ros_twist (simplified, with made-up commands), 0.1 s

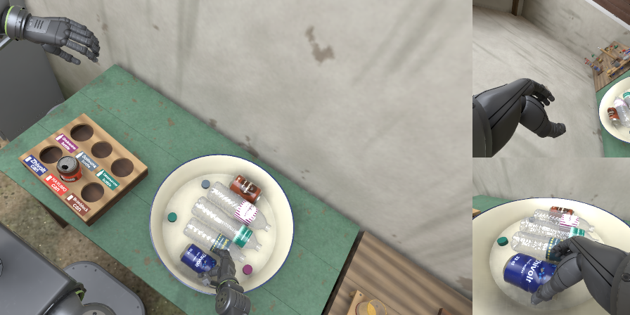R 382 -311 74, -8 58 -81, 99 0 -10, 79, tips 12 -7 104, 18 85 105, 3 85 106, -10 86 102, -24 85 87. L 471 152 539, 43 -44 -79, -26 77 -58, 45, tips 12 -11 104, 18 -68 105, 3 -68 105, -10 -69 102, -23 -70 91. Base. Camera 141 -340 1119, 50 14 -86, 54 -82 18

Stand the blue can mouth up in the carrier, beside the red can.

right_twist: {linear: {x: -0.005, y: 0.000, z: -0.071}, angular: {x: 0.00, y: 0.00, z: 0.00}}
right_gripper: {position: 0.080}
right_thumb: {thumb_x: 0.000, thumb_y: 0.000, thumb_z: 0.000}
right_index: {index_x: 0.000, index_y: 0.000, index_z: 0.000}
right_middle: {middle_x: 0.000, middle_y: 0.000, middle_z: 0.000}
right_ring: {ring_x: 0.000, ring_y: 0.000, ring_z: 0.000}
right_little: {little_x: 0.000, little_y: 0.000, little_z: 0.000}
left_twist: {linear: {x: 0.003, y: 0.001, z: -0.001}, angular: {x: 0.00, y: 0.00, z: 0.00}}
left_gripper: {position: 0.044}
left_thumb: {thumb_x: 0.000, thumb_y: 0.000, thumb_z: 0.000}
left_index: {index_x: 0.000, index_y: 0.000, index_z: 0.000}
left_middle: {middle_x: 0.000, middle_y: 0.000, middle_z: 0.000}
left_ring: {ring_x: 0.000, ring_y: 0.000, ring_z: 0.000}
left_little: {little_x: 0.000, little_y: 0.000, little_z: 0.000}
cmd_vel: {linear: {x: 0.000, y: 0.000}, angular: {z: 0.00}}
